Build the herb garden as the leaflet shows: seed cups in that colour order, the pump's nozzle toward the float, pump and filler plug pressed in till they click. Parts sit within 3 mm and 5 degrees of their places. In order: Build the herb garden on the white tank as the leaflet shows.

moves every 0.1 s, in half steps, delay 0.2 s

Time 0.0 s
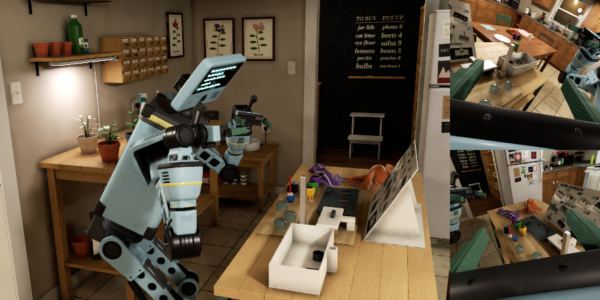C514 R504581627573506568568485428110e465653573 L530597730526506404405481474110e499666804

hold
R500494500 L500494500e496492510
R498482500e492484498 L498482500e491472526
R496466500500500498500e486468499 L498466500500500498500e485452535
R496454500e486456497 L496452500e485438535
R496444500e488444492 L496442500e489430532
R498446500500500498500e490448496 L500446500500500500500e489434524
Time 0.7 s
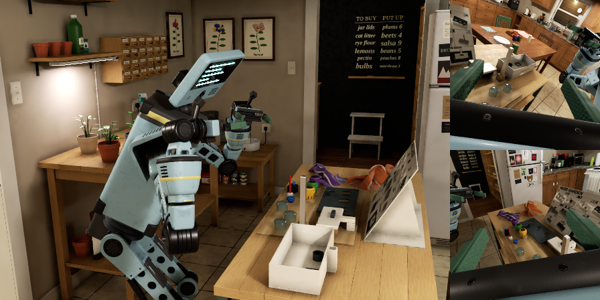C514 R503575627573506568568485428110e463649572 L530591730526506404405482474110e497660808

R498456500e490458502 L500456500500500498500e483444517
R498460500e492462504 L498460500e481448515
R498460500e492462506 L498460500e480448513
R500462500e490464508 L500462500e478448511
R502462500e486462507 L500462502e474446513
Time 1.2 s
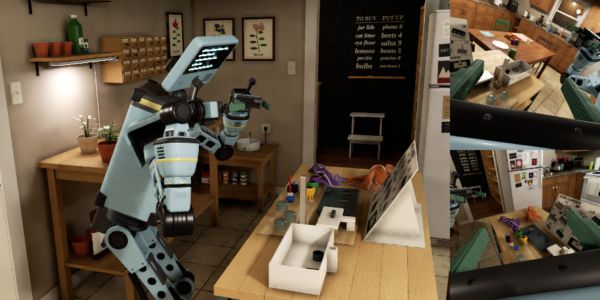C514 R503563627573505568568484428110e461635572 L529578730526506404405483474110e494642815

R502464500e482464509 L502466500e473446515
R504476500500500502500e481476515 L504480500500500502500e464452513
R508494500500500504500e483490515 L506498500500500504500e468470513
R508506500e488500506 L506506502e484490509
L504506500
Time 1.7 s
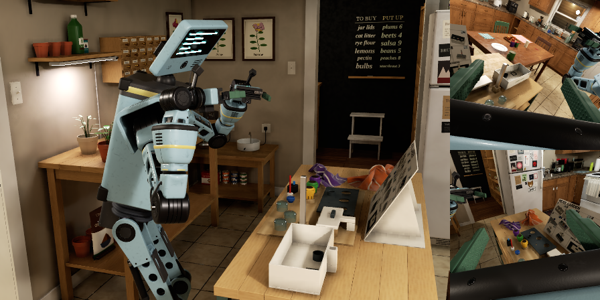C514 R503553627573505568568484428110e457626574 L530568730526506403405483474110e486628818

hold
hold
L508526506508494502460
L522556511516490501460
L530576513522488503460
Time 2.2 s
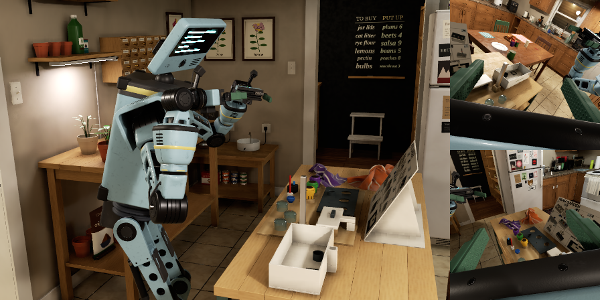C514 R504554627573506568568485428110e455626575 L531570730526507404405482473110e484627819

L537588515526484503469
L539594517528482505500
L539596519528484507500
L539596519528484507500
L539596521528482509500
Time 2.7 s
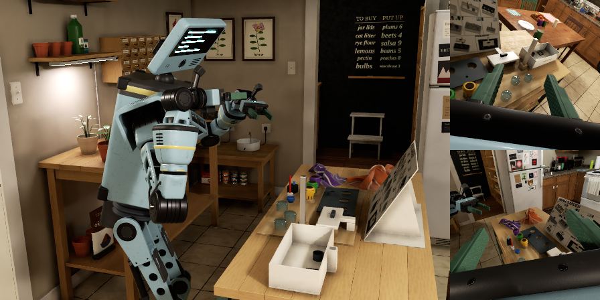C514 R504554627573506568568485428110e455626575 L540594734538529412411486456058e478627824

L537594521528482509500
L537594519528484509500
L537596521526482511500
L537594521526482513500
L535594521527484515500
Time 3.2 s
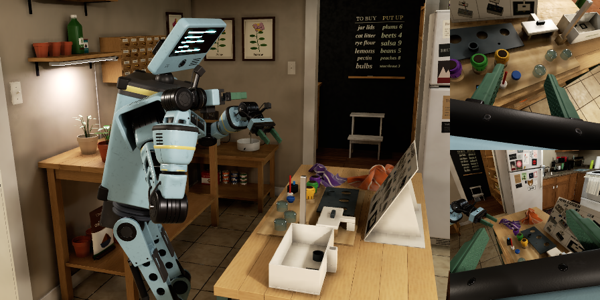C514 R504554627573506568568485428110e455626575 L551620740547554430420492440058e476627825

L535592521525484515500
L535592521523482515500
L533590519523482515500
L529578517520486513500
L523564515516488511500
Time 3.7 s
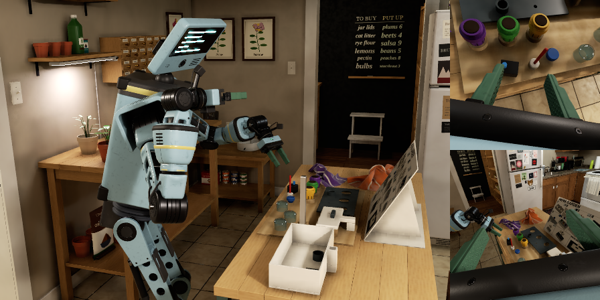C514 R504554627573506568568485428110e455626575 L561647745547574453432497427058e479630820

L512536510510492508500
L504510504
L500500500
hold
L502502498
L512516488500502500500
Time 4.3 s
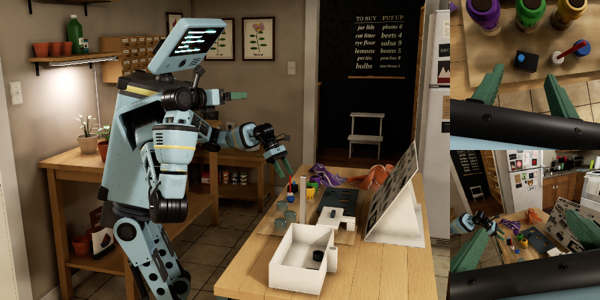C514 R504554627573506568568485428110e455626575 L565658748545582464438500422058e483632815

L523534477
L527544475
L523544479500502498500
L517536485
L510528492
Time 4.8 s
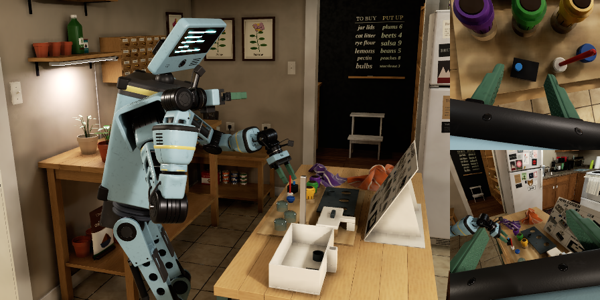C514 R504554627573506568568485428110e455626575 L569664744544582464437500422058e485634810

L504516494
hold
hold
L500500502500500500460
L500500502500500500460
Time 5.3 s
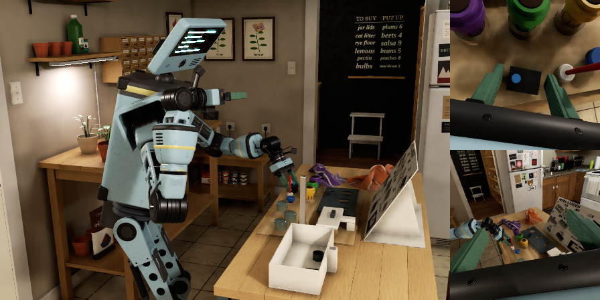C514 R504554627573506568568485428110e455626575 L572671742545582464436500423058e486636807

L500500502500500500460
L500500500500500500460
hold
hold
L500484500
L500470500
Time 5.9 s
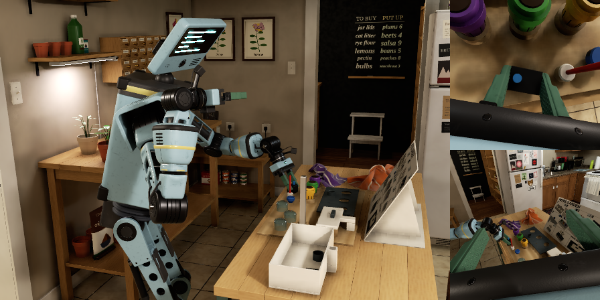C514 R504554627573506568568485428110e455626575 L572671742545582464436500423040e486636807

L502458500
L500458500
L500472500
hold
hold
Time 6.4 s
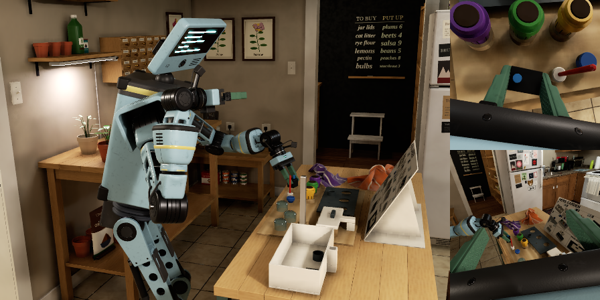C514 R504554627573506568568485428110e455626575 L572663742545582464436500423040e488634808

L486476499
L470452499
L458436502
L452428502e497488518
L448422502
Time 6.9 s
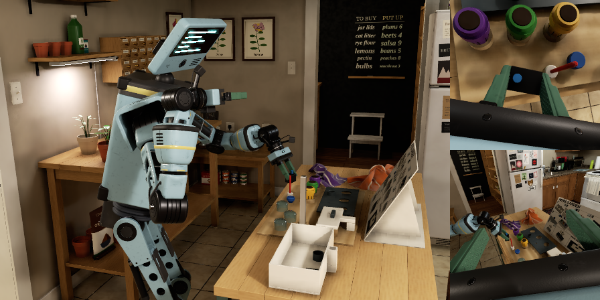C514 R504554627573506568568485428110e455626575 L569657742545582464436500423040e487632810

L448420502
L448420500
L448420500
L450422500
L452428502500500502500
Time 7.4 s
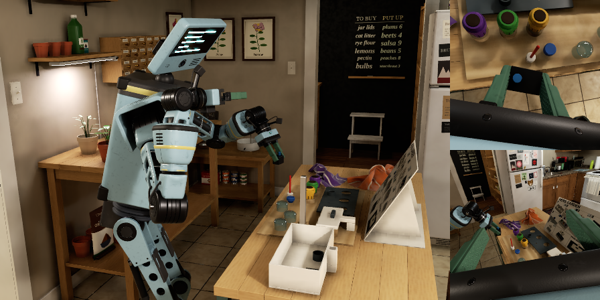C514 R504554627573506568568485428110e455626575 L556638742545582464436501423040e488628815

L460440501
L470454499
L482474499
hold
hold
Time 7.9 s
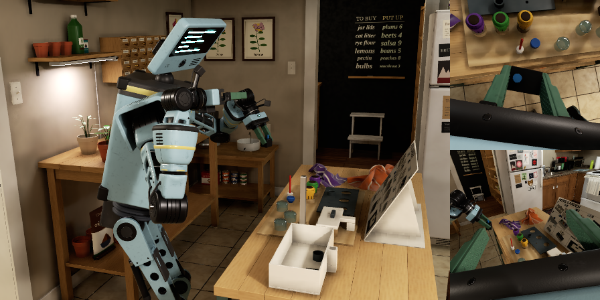C514 R504554627573506568568485428110e455626575 L543618742545582464437500423040e492621817

hold
hold
B500497497
B501493494
B502490492
B502487489
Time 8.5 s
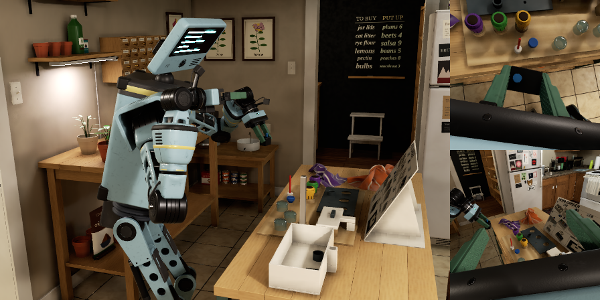C514 R503554626574506567568485428110e455626575 L542617741544582463436500423040e493620816

R500500498 B502484486
B502481484
B502478482
B503476479
B503473476
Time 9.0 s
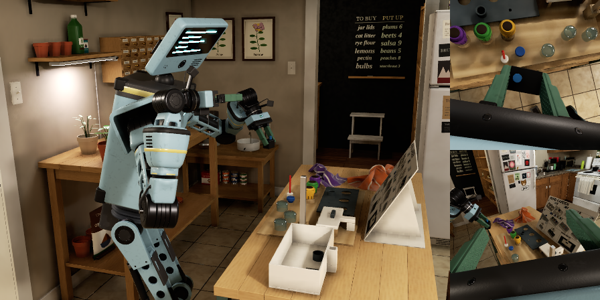C514 R500554613577506564564485424110e450626566 L545617727542582461432500426040e498620805

B504471475
B504469473
B504467472
B504465470
B504464469
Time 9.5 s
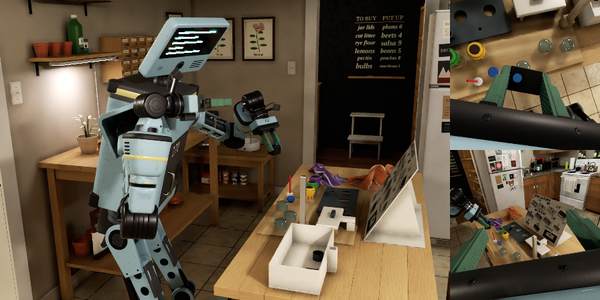C514 R492554591583506556556485419110e438626549 L547617699538582457425500433040e509620783

B504463468
B504462467
B504461467
B504461467
B504462467
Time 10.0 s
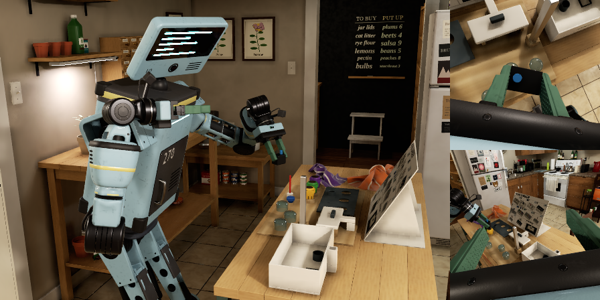C514 R479554563589506545546485412110e420626529 L547617664533582453418500443040e519620753

B504462467
B504462467
B504463468
B504464469
B504466471
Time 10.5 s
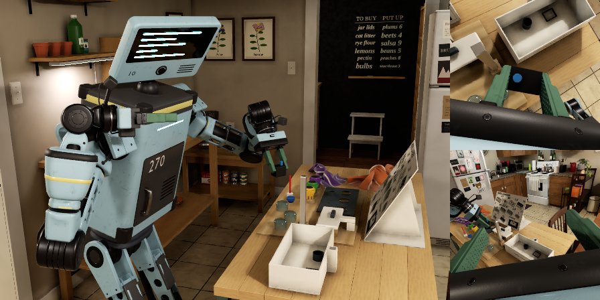C514 R462554537594506534534485407110e399626510 L542617628526582449411500454040e525620719

B504468472
B503469474
B503471475
B503474477
B503476479
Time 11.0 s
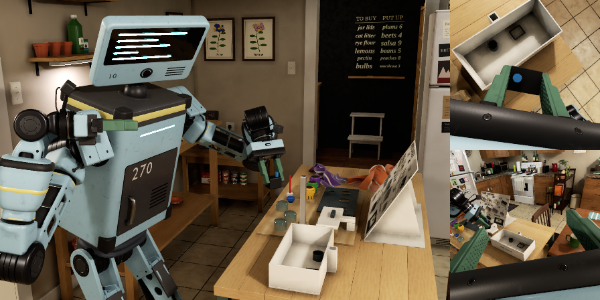C514 R444554516597506523524485404110e379626496 L534617598521582447407500464040e527620690

B503479482
B503482485
B502485487
B501488490
B501491492
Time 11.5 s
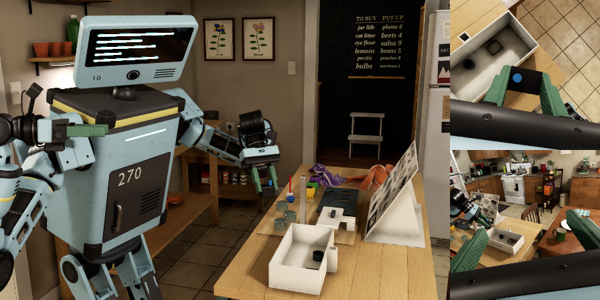C514 R433554504598506517518485403110e364626488 L528617580517582445405500470040e527620670

B501495495
hold
hold
hold
hold
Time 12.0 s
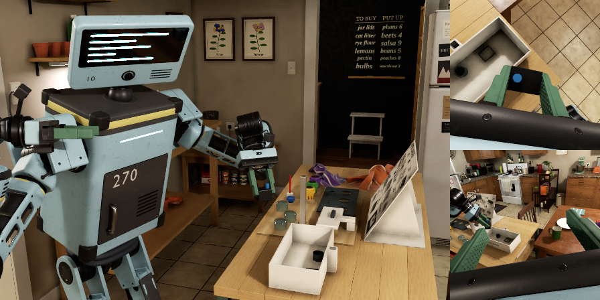C514 R428554500599506514515485402110e359626485 L525617574516582445404500473040e527620663

hold
hold
hold
L500502500
R504512498500500502500e496508500 L500514500500500502500e504506504
R506532496502500502500e492524498 L500534500502500502500e514520503
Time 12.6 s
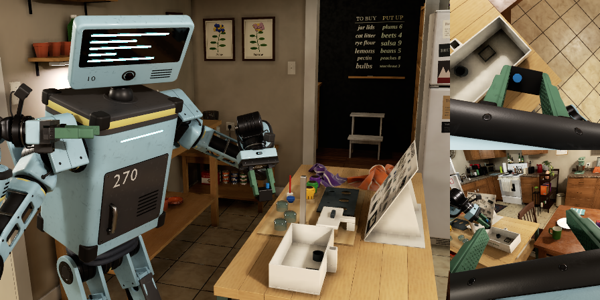C514 R428554500599506514515485402110e359626485 L525617574516582445404500473040e527620663

R506546496502500502500e492540494 L500550500502500502500e520538501
R502550498e496548494 L500552500e520546499
R498548502e500550496 L500546500e516544499
R498542502e500544494 L500538500e516540497
R496536502e500538492 L500532500e516538495
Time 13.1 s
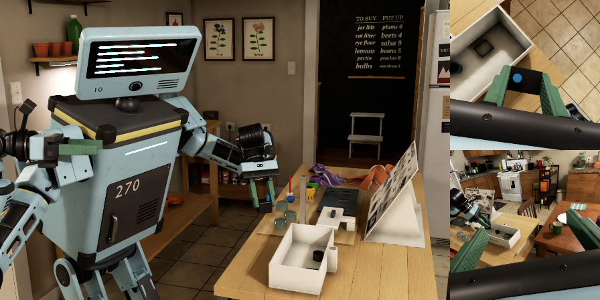C514 R430563499599508514515487402110e358634485 L525628574514583446404499472040e530628664

R496532502e500532490 L500528500e516536493
R496526502498500498500e498528488 L500522500498500498500e516532493
R496514504e493516486 L500512500e516522491
L500500500e510506494
L500496500
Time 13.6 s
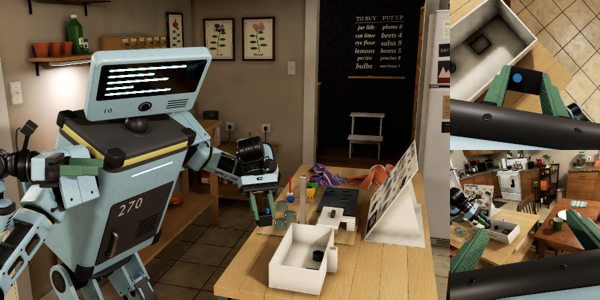C514 R429574500599507514515486402110e357644483 L525637574515582445404499473040e534638663

R500500498
L500504500500500500500
hold
L508504498500494498500
L526510493500478498500
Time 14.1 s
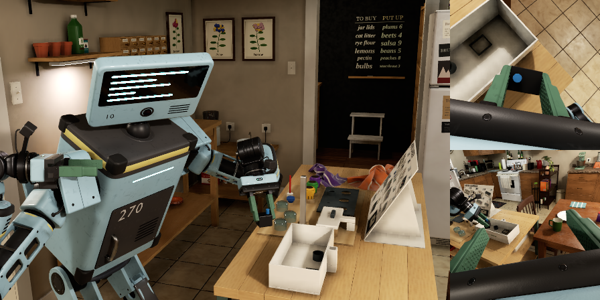C514 R428574500599507514515485402110e357644482 L525637574515582445404500472040e535639662

L538516489500468500500
L542518486500464500500e508490490
L542518486500464500500e510484490
R500500502500500498500 L542516486500464498500e507488486
L542516486500464498500e507486484
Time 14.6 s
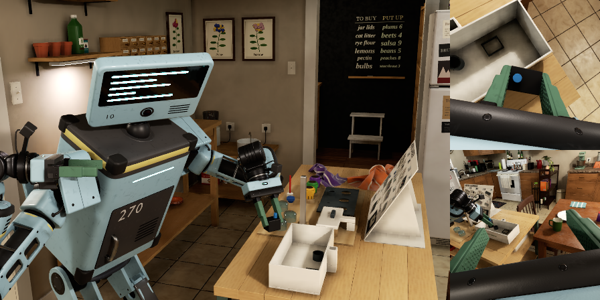C514 R428574500599507514515485402110e357644482 L532640571527582449412500453040e536639660

L542516488500464500500e509482484
L542516490500464500500e511478484
L540516489500466498500e511478480
L540514489500466498500e509478478
L540516489500464500500e509478476
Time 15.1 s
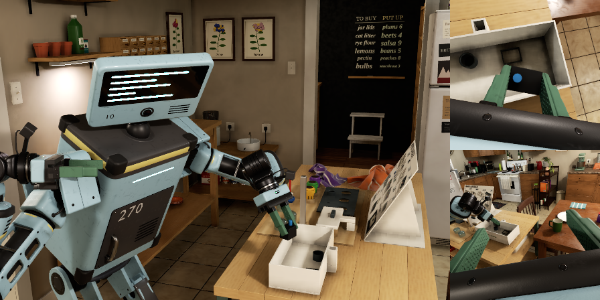C514 R428574500599506514515485402110e357645482 L544645568543582462433500426040e538634656

L540516491500464500500e509478472
L538516491502466498500e507480470
L530512493500472498500e505482476
L516506495e502490488
L504502500500496500500e500498498
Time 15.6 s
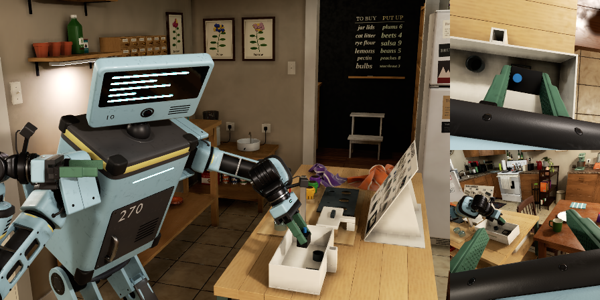C514 R428574500599506514515485402110e357645482 L555649565554582479461501408040e540628648

R500500500 L498498500500500500500
L498500500
L502504498
L506514498e502498504
L508526498500502502500e502492508
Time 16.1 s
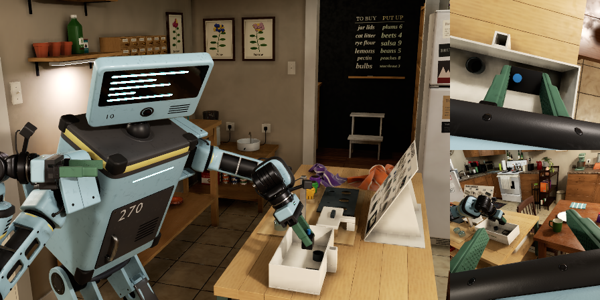C514 R428574500599506514515485402110e357645482 L557650564555581482467501405040e541627647

L508536498e500496510
L506542498e498508508
L504552498e494520508
L502548498
L500538500
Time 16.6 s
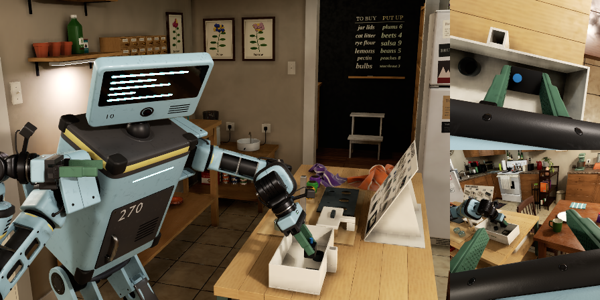C514 R428574500599506514515485402110e357645482 L559658564554582482467501406040e541627648

L500530500
L500520500
L498514500
hold
hold
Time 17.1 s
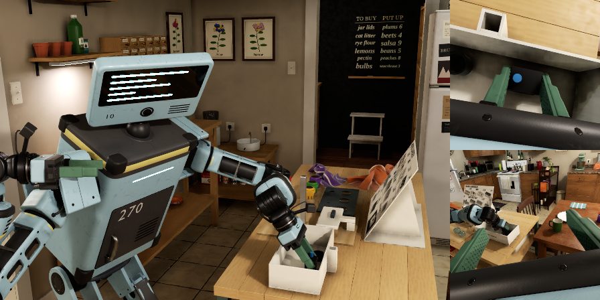C514 R428574500599506514515485402110e357645482 L559667563554582481467501406040e539631649

hold
L502500500498502500500
hold
L502504500
L500508500
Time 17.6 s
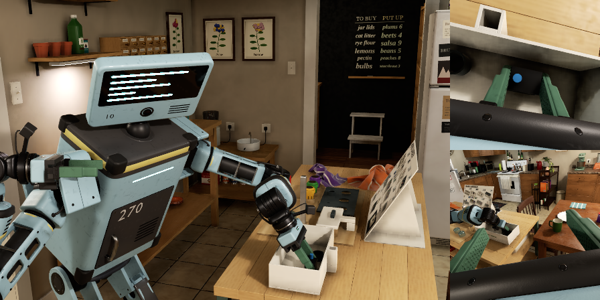C514 R428574500599506514515485402110e357645482 L559668564554582480466500406040e539632650

L500510500
L500508500
L500506500
hold
hold
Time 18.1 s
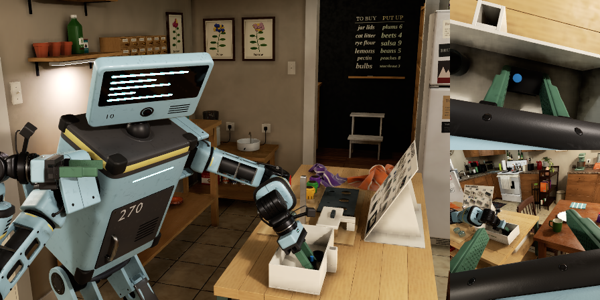C514 R428574500599506514515485402110e357645482 L559670563554582480466500406040e539632650

L500504500
L500508500
L500510500
L500512500
hold
hold
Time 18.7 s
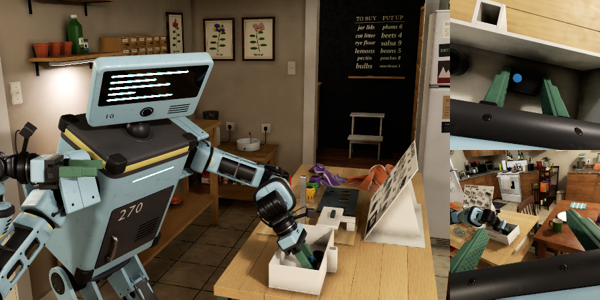C514 R428574500599506514515485402110e357645482 L559671563554582480466500406040e539633650

hold
L500506500
L500498500
L500496500
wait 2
L500496500500500500515
hold
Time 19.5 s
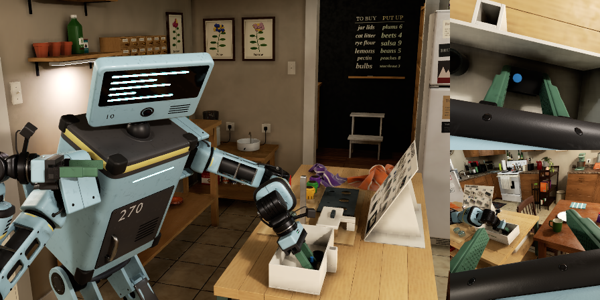C514 R428574500599506514515485402110e357645482 L560671563554582480466500406040e539633651

hold
hold
R500500500
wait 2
L498480500
L496456500
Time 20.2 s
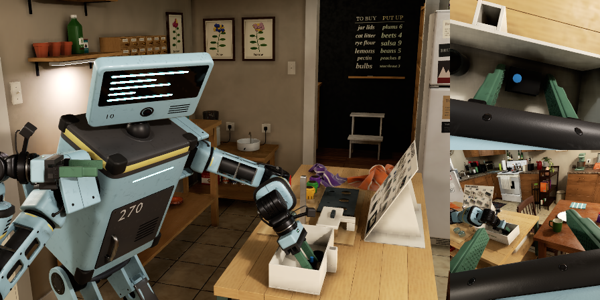C514 R428574500599506514515485402110e357645482 L560670563554582480466499406055e539633650

L494442502
L494438506500498500486
L495428520500494498500
L497418538500490498500e515454515
L500416560500486498500e515436535
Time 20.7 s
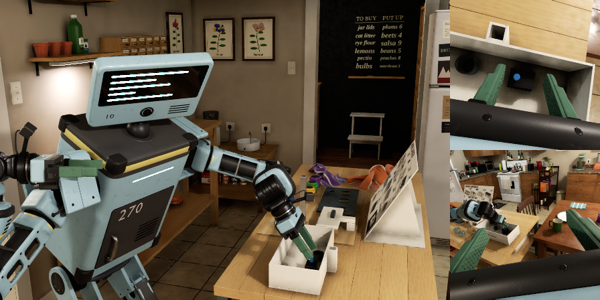C514 R428574500599506514515485402110e357645482 L558657565554582480467499406048e540628650

L501420574500486498500e512426554
L503422578500486498500e506426562
L501426580500484498500e498424562
L501426582500484498500e490422566
L501432586500486500500e484450567
